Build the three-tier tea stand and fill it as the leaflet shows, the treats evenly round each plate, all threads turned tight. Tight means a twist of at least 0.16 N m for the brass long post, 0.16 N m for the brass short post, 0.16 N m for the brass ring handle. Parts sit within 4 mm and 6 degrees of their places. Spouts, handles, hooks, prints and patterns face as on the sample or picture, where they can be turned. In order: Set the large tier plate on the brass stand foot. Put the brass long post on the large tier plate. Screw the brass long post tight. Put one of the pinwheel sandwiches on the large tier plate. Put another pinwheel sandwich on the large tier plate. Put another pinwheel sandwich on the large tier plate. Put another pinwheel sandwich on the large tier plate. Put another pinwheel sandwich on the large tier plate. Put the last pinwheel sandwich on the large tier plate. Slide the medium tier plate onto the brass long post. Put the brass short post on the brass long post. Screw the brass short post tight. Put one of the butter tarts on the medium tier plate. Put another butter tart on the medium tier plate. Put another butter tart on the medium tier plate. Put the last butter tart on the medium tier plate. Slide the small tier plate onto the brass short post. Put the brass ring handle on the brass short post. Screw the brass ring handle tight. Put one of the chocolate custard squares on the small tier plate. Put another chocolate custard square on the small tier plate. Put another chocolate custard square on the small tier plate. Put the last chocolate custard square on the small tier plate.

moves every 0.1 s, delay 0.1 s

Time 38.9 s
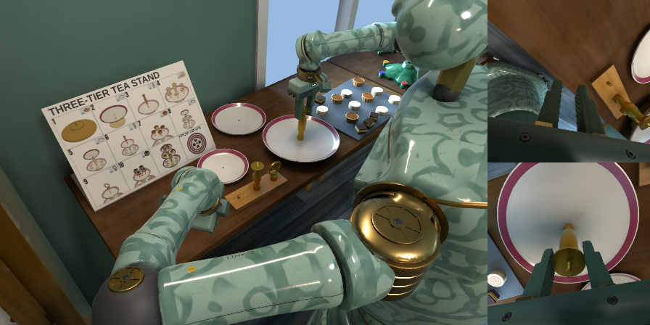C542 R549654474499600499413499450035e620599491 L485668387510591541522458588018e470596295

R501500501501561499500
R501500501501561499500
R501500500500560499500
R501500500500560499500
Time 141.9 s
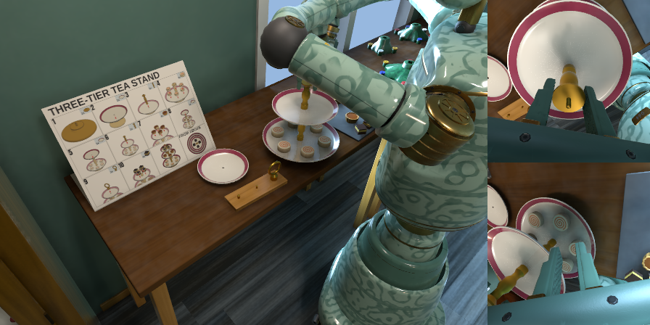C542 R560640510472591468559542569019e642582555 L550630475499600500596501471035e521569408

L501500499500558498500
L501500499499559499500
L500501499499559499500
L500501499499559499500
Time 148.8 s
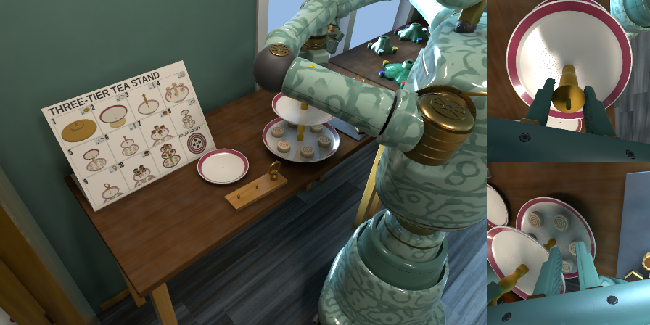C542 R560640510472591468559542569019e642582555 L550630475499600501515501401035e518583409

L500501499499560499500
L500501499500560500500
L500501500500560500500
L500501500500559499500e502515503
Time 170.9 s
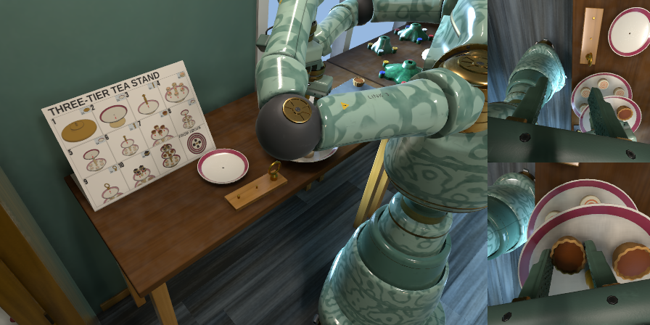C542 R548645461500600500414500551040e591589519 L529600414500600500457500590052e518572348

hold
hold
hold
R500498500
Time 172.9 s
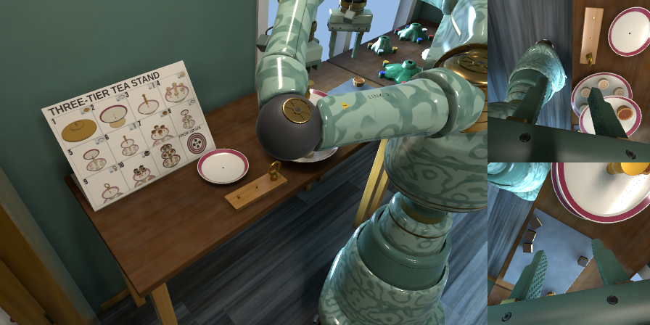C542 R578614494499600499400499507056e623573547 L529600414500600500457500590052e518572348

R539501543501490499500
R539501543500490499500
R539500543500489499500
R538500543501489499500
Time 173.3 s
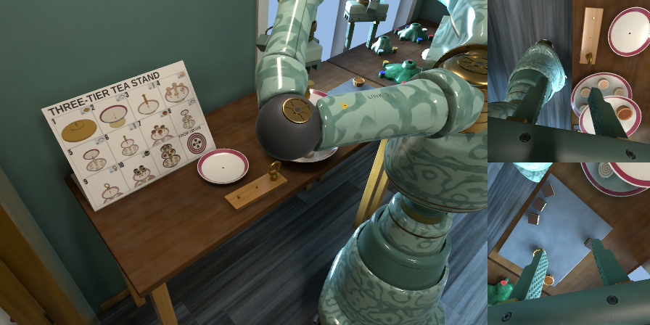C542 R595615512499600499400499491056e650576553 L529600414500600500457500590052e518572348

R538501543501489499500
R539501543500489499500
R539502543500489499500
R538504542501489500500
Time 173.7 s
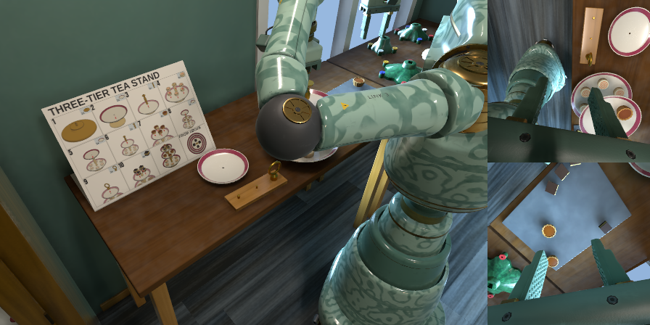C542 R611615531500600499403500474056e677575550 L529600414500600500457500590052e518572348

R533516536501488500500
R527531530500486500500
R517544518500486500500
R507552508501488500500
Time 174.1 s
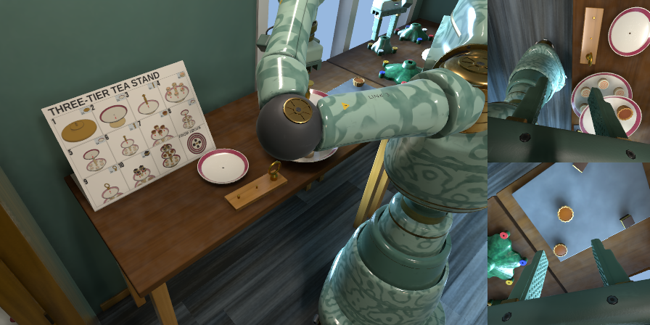C542 R625624545500600499410499457056e696570541 L529600414500600500457500590052e518572348

R502555501501489500500
R500556499500489500500
R500556499500488500500
R500556499501488500500
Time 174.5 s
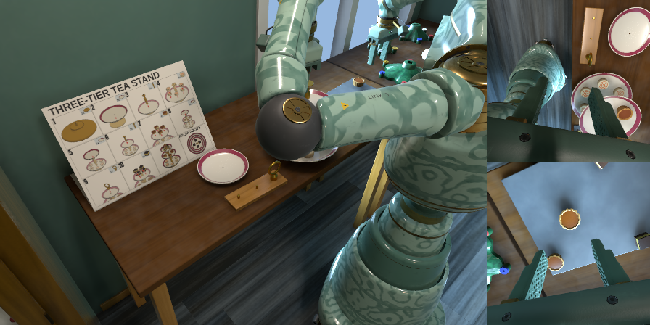C542 R625648546500600499418500443056e695572541 L529600414500600500457500590052e518572348

R500553498501490501500
R500549498500491501500
R500539498500493500500
R499528498
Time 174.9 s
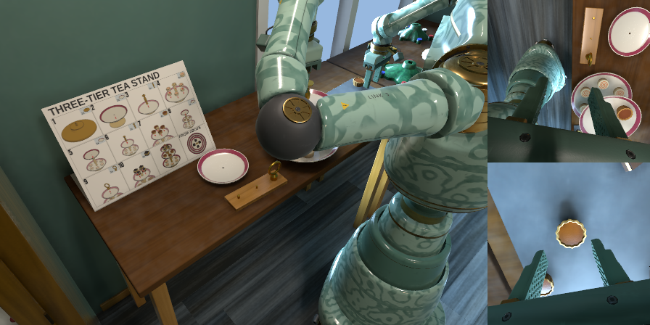C542 R626670546500600500428500431056e689578545 L529600414500600500457500590052e518572348

R499514499
R500504499500500501500
hold
hold
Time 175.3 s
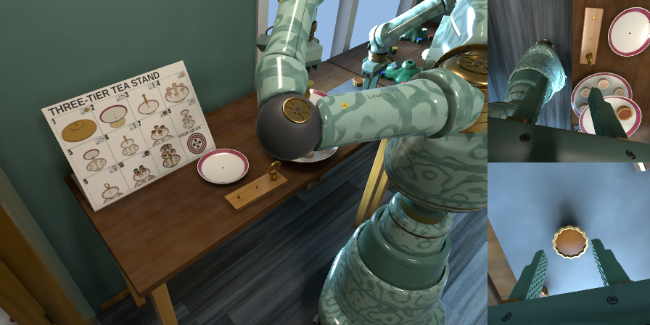C542 R625676546500600500429500430056e686581546 L529600414500600500457500590052e518572348

R501504496500495500500
R502508493500491500500
R501511494500493500500
R500511498
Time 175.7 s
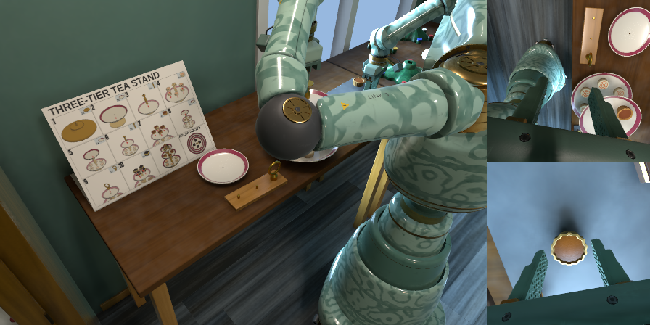C542 R626678544500600500435500424056e686582546 L529600414500600500457500590052e518572348

R500511499
R501509500500500500497
R501506500500500500496
hold
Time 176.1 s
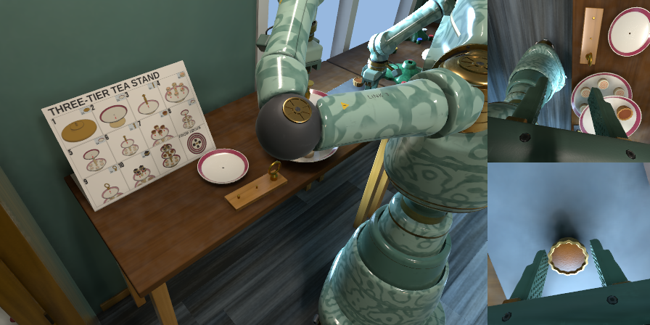C542 R626683544500600500435500424052e684584547 L529600414500600500457500590052e518572348

R500500499500500500497
R500500500
R500500500500500500497
hold
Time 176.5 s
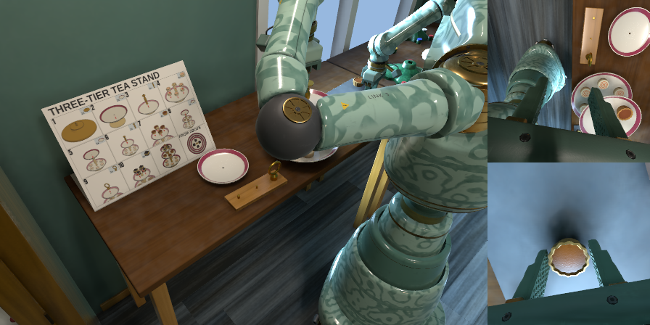C542 R626683544500600500435500424047e684584547 L529600414500600500457500590052e518572348

hold
R500499500500500500497
hold
hold
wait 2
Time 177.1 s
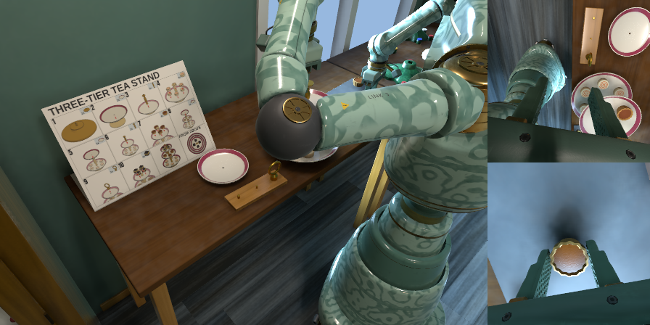C542 R626683544500600500435500424044e684584547 L529600414500600500457500590052e518572348

R500500500500500500497
R500500499500500500496
hold
hold
R499487499
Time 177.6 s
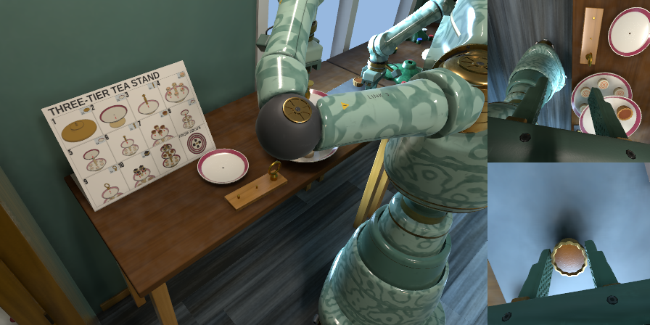C542 R626683544500600500435500424040e684584547 L529600414500600500457500590052e518572348

R497473496
R490466488500498500500
R483464479500497500500
R477462473500496500500
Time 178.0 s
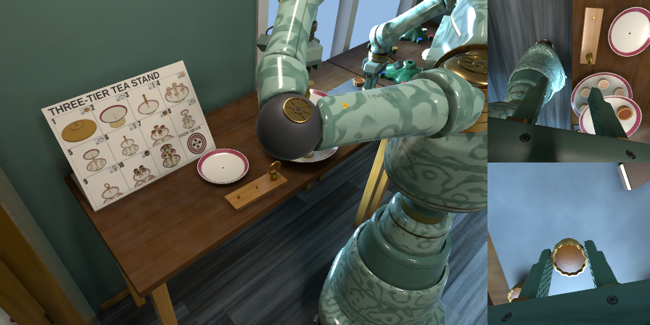C542 R623672540500600500437500423040e686581546 L529600414500600500457500590052e518572348

R474461471500495500500
R473461470500495500500e477500508
R473461469500495500500e472500509
R472461469500495500500e467502509
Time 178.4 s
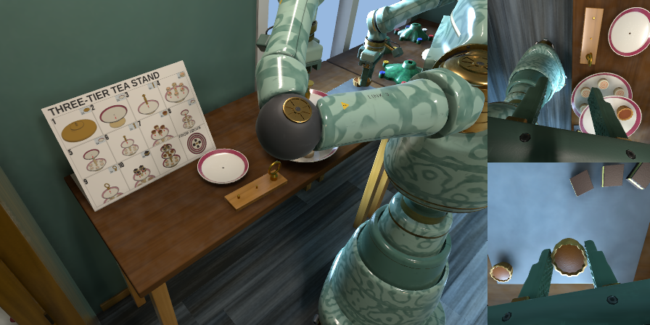C542 R612655528499600501442500418040e680581548 L529600414500600500457500590052e518572348

R471464466499495499500
R469471463499495499500
R466479461499495500500
R464488459500495500500
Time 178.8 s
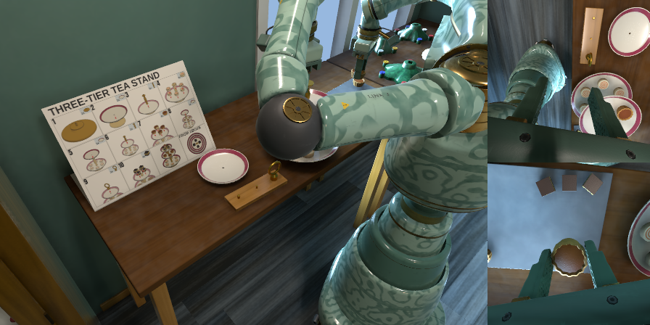C542 R599641513500600500449500414040e663582552 L529600414500600500457500590052e518572348

R464495458500495500500
R463498457500495500500
R463499457499495500500
R463500457499495501500
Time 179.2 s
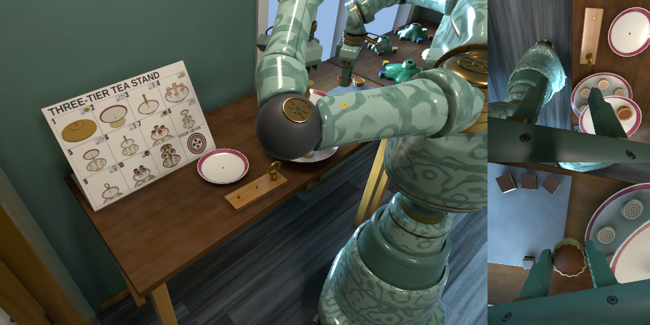C542 R582638495501600501455501411040e634584550 L529600414500600500457500590052e518572348

R464500457499495501500
R465501459500495501500
R469504464500496501500
R480513476
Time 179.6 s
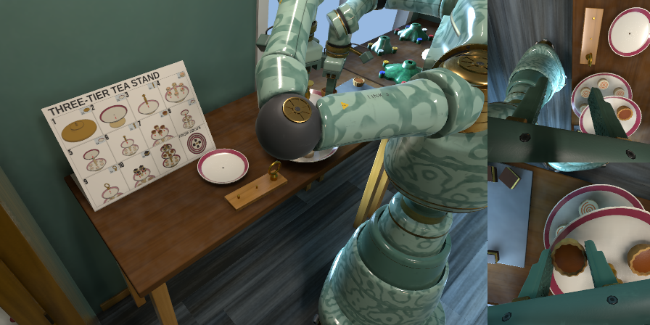C542 R567639477501600501462501407040e610584538 L528600414500600500457500590052e518572348

R491519489499499501500
R498514498
R500505500
hold
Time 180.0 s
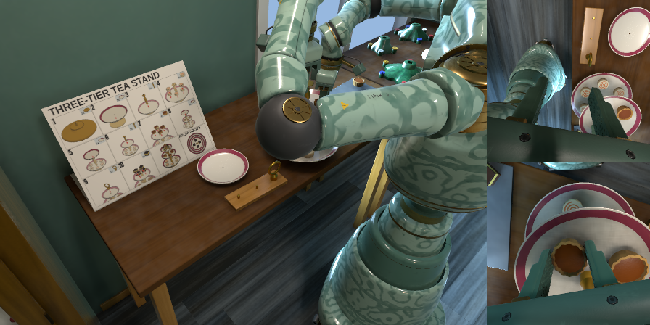C542 R563645473500600500464500407040e604589533 L529600415500600500457500590052e518572348

hold
R502501499
R503502499
R503502499
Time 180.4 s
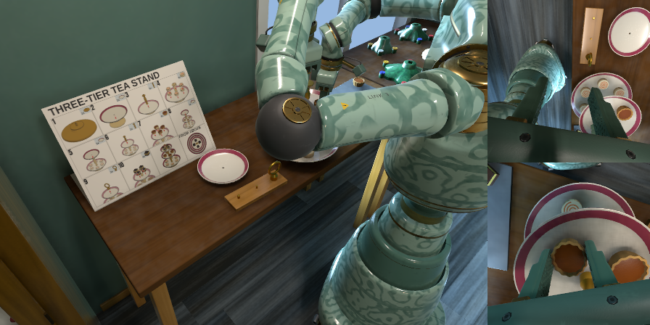C542 R563645473500600500463500407040e604589533 L529600414500600500457500590052e518572348

R502501499500500500516
hold
hold
hold
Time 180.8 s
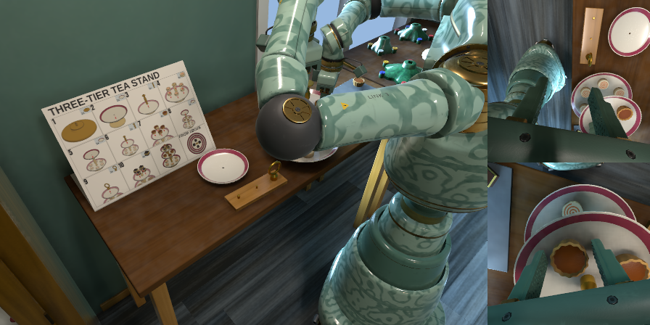C542 R563645472500600500463500407056e604589533 L529600414500600500457500590052e518572348

R500498500
R500489500
R501481501
R504480507500502500500
R509485516500505500500
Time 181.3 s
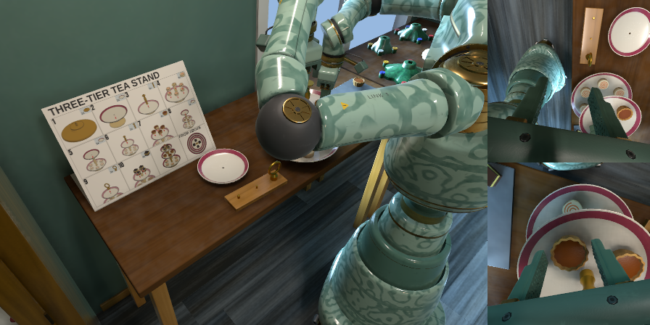C542 R564640473500600500463500407056e604585534 L528600414500600500457500590052e518572348

R518491530500510500500
R524497541500514500500
R528500547500516499500
R529500549500517499500
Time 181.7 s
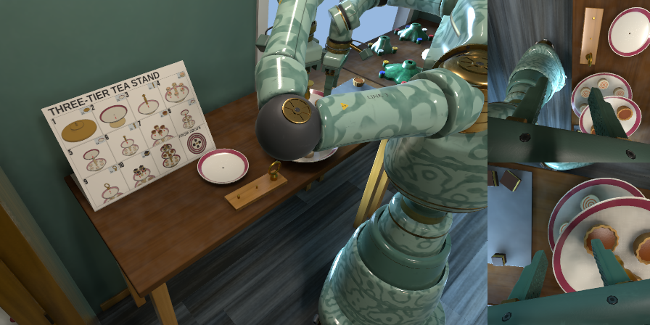C542 R570637484499600500451500413056e615582542 L528600414500600500457500590052e518572348

R529502549500517499500
R529505549500517499500
R529510548501517500500
R528514547501517500500
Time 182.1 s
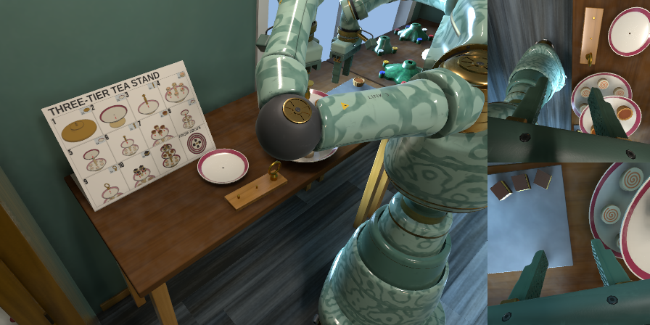C542 R583638505500600499431499428056e639581551 L529600414500600500457500590052e518572348

R527518546500517499500
R526521546500516499500
R526522545501516500500
R527523545501517500500
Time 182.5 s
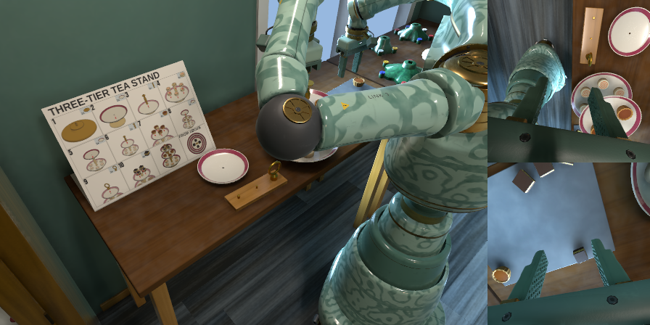C542 R595646525500600499415500447056e662582552 L529600414500600500457500590052e518572348

R527523545501517500500
R526522544501516500500
R526522544501516500500
R526522544500517500500
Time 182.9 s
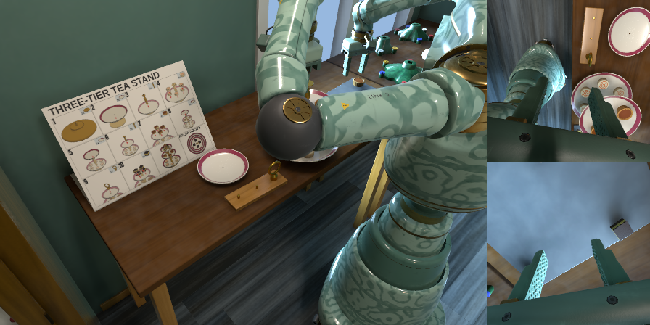C542 R606656545500600500405500470056e676581550 L529600414500600500457500590052e518572348

R526522545500517500500
R526522545501516500500
R525521542501515500500
R523520538501514500500
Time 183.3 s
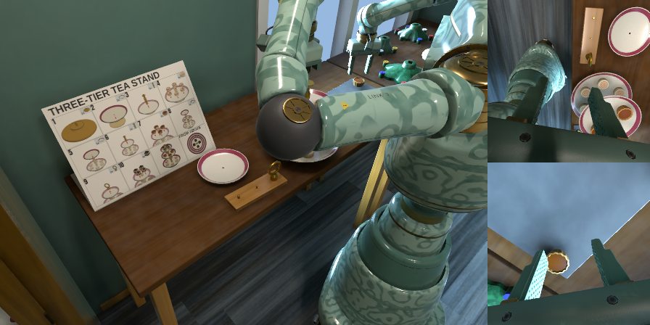C542 R618666564500600499400500495056e682581548 L529600414500600500457500590052e518572348

R516520527501510500500
R508519514501506500500
R502511505
R500503500
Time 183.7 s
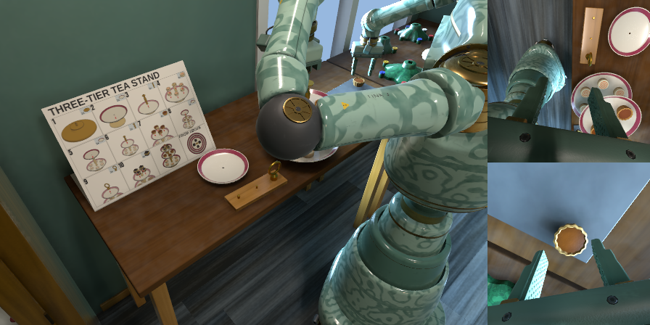C542 R625675576500600500401500511056e681583548 L529600414500600500457500590052e518572348

hold
hold
R498504497500495500500
R496508495500491500500
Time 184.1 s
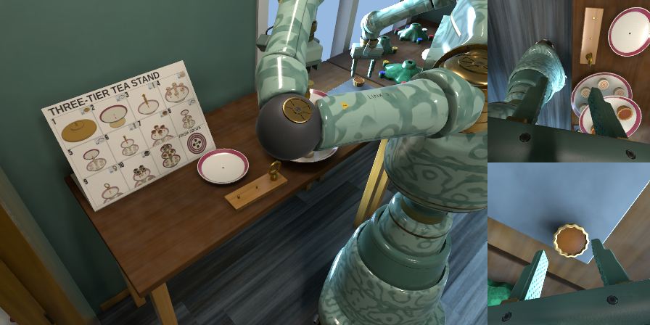C542 R625676576500600500401500511056e681583548 L529600414500600500457500590052e518572348

R497511496500493500500
R499511498
R500511499
R500510500500500500497
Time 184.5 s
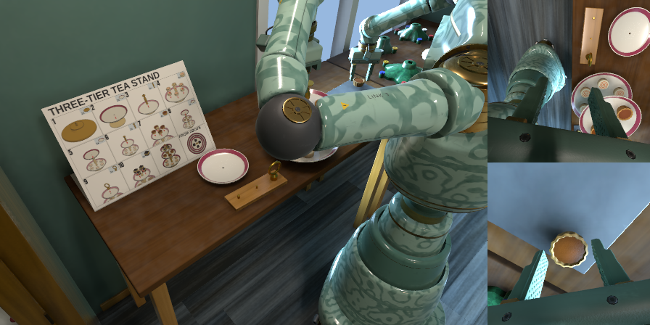C542 R624680575500600500400500502056e679585548 L529600414500600500457500590052e518572348

R501506500500500500496
hold
R500500499500500500497
hold
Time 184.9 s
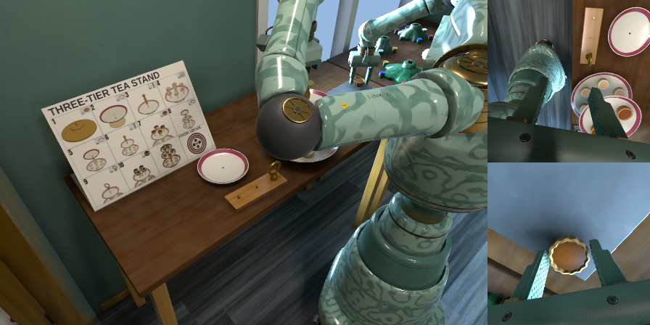C542 R624683575500600500400500502052e678586548 L529600414500600500457500590052e518572348

R500500500500500500497
hold
R500499500500500500497
hold
hold
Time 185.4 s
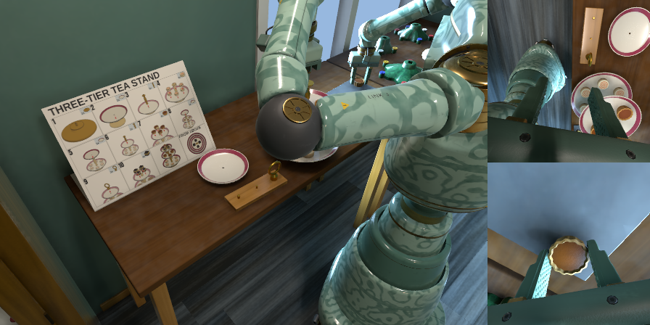C542 R624683575500600500400500502045e678586549 L529600414500600500457500590052e518572348

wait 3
R500500499500500500497
R500500499500500500496
R500500500500500500509
R501500500500500500497
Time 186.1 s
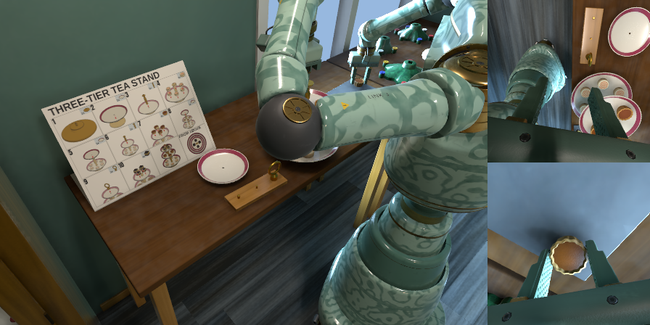C542 R624683575500600500400500502042e677586549 L529600414500600500457500590052e518572348

hold
hold
R500500500500500500496
R500500500500500500509
R500500500500500500497
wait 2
R499488498500500500496
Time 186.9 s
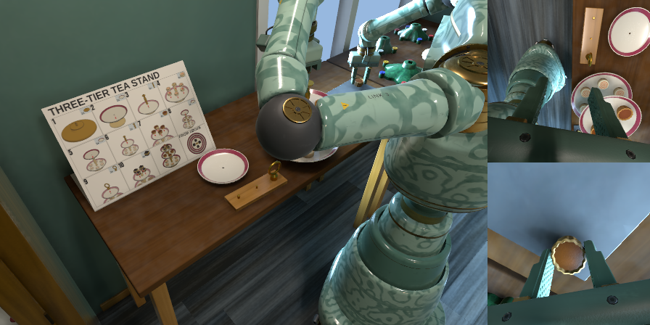C542 R624683575500600500400500502038e677586549 L529600414500600500457500590052e518572348

R497477495500500500509
R489473486500501500497
R481474476500501500496
R474475469500501500509
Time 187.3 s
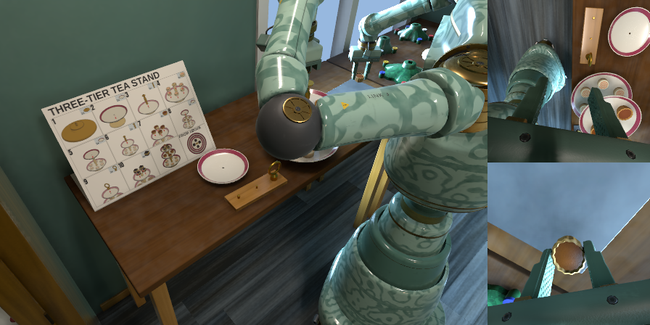C542 R622676572500600500400500503037e680584548 L529600414500600500457500590052e518572348

R471476465499501500497
R470476464499501500500
R471477463500501500509e483498505
R471476463500502500500e479499505
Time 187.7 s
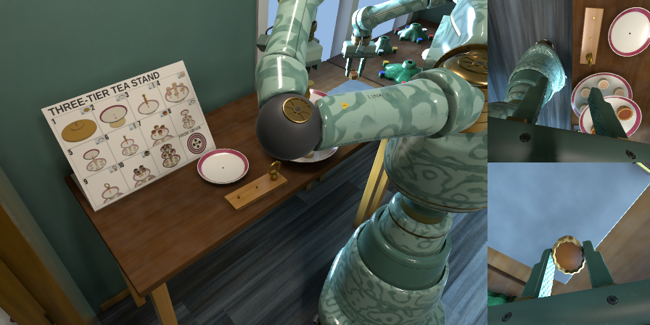C542 R610665558500600500400500504036e677583549 L529600414500600500457500590052e518572348

R470476464e476501505
R470477463499501500500
R470477463499501500500
R470476463
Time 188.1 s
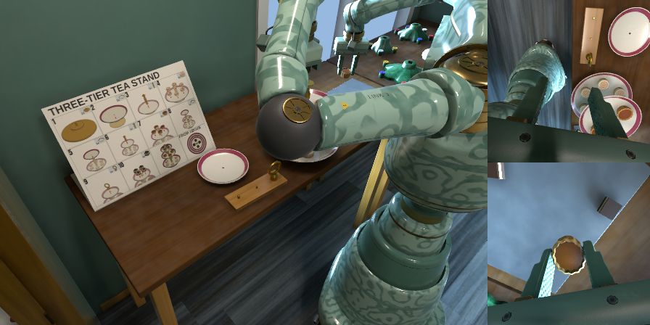C542 R597655542500600500400500506037e667583552 L529600414500600500457500590052e518572348

R471476463500501500500
R470477463500502500500
R470479463
R469483462500501500500
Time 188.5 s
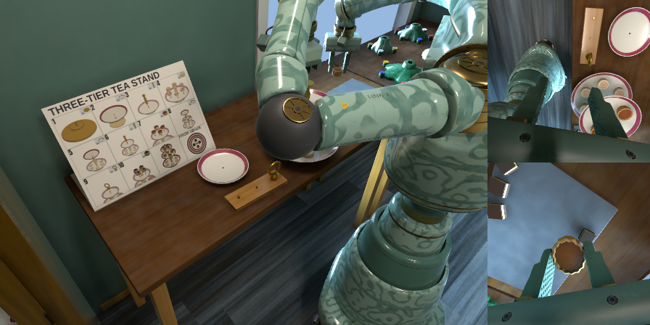C542 R584644527500600500400500508037e651582553 L529600414500600500457500590052e518572348

R468487461500502500500
R467492460
R467496459499501501500
R467499459499501501500
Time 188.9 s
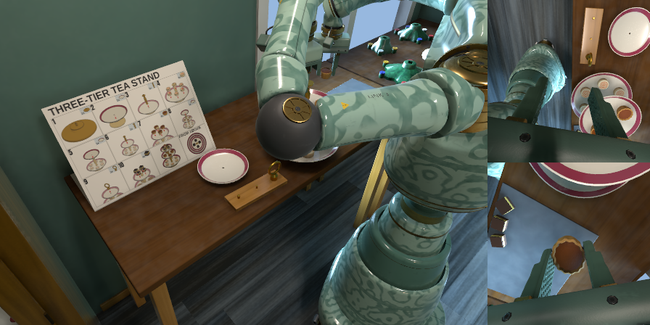C542 R569639510501600501401501510037e630580549 L529600414500600500457500590052e518572348

R468500460500501501500
R470502462500501501500
R474505467
R483512479
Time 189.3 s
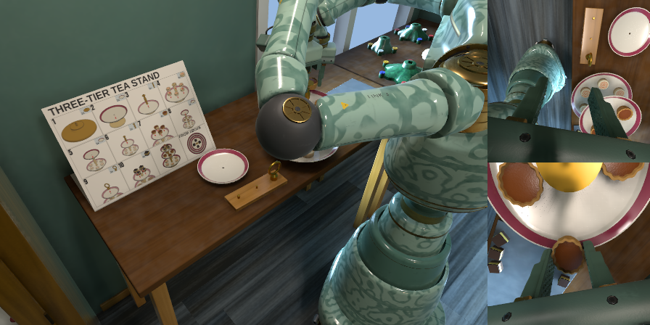C542 R555639493500600500401500512037e611580539 L528600414500600500457500590052e518572348

R493517492500501500500
R499513499
hold
hold
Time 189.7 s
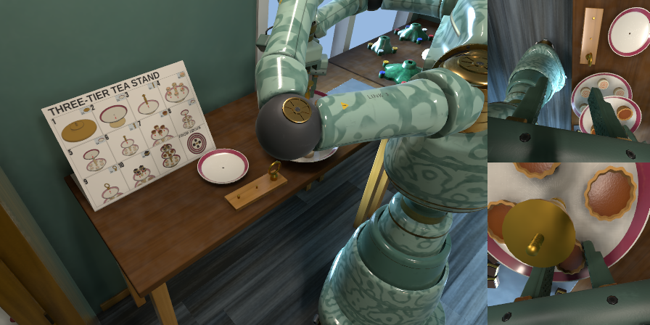C542 R550644487501600500401501513037e605584535 L529600414500600500457500590052e518572348

hold
R501501501
R501503501
hold
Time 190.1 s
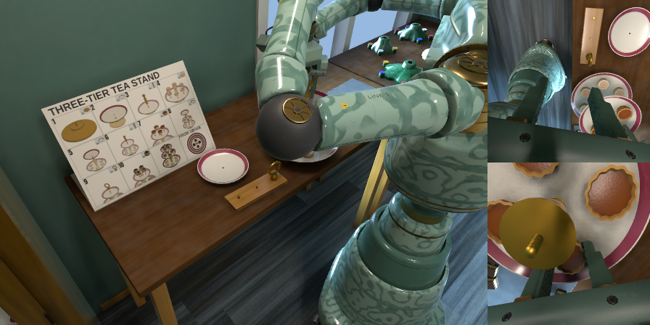C542 R551645487500600500401500513037e605584535 L529600414500600500457500590052e518572348

R500501500500500501519
hold
R500501500500500500500
hold
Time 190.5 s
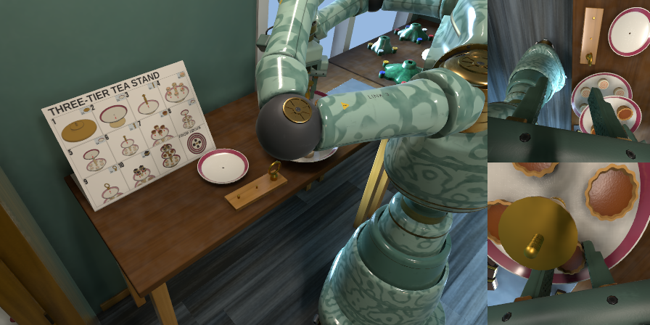C542 R551645487500600500401500513037e605584535 L529600414500600500457500590052e518572348

hold
hold
R501498500
R501490500
R500480500
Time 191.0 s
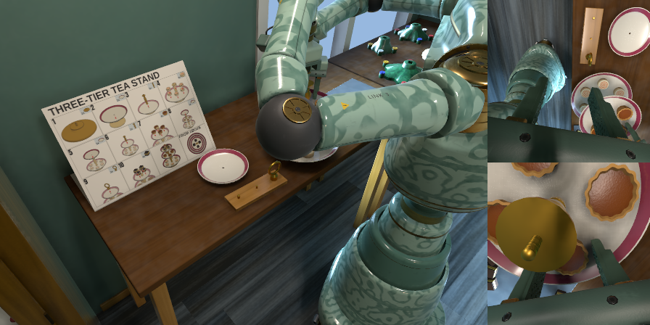C542 R551645487500600500401500513056e605584535 L529600414500600500457500590052e518572348

R496477502
R491478505
R480479511
R472479516
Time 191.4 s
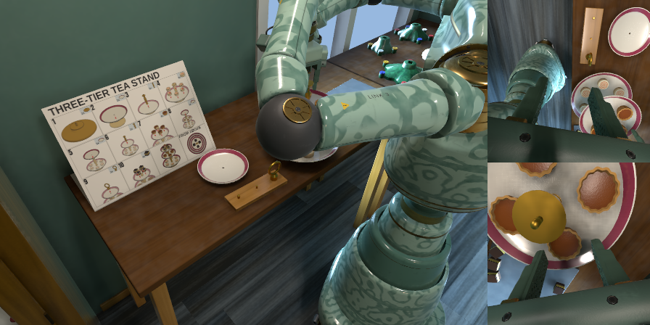C542 R549637489500600500401500513056e604579535 L529600414500600500457500590052e518572348

R475482515
R482486510
R491493506 L501499500
hold
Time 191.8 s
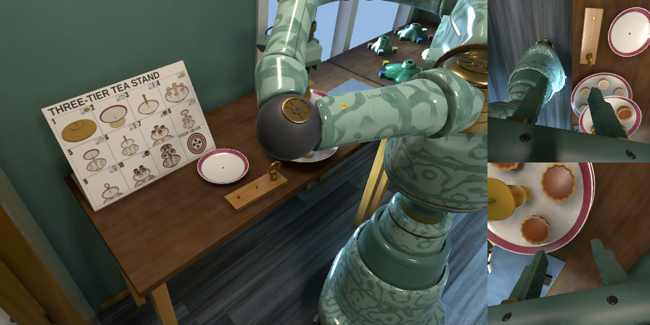C542 R539629495501600500401501513056e601575532 L528600414500600500457500590052e518572348

hold
hold
R500499499 B501501502
B505504506
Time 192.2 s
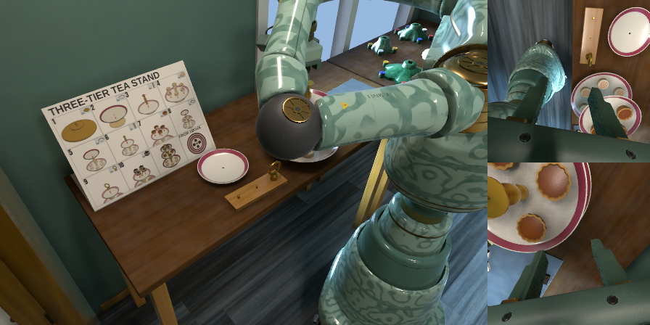C542 R538629495500600500401500513056e601574532 L529600414500600500456500590052e518572348

B510509513
B515513519
B519517525
B521519528
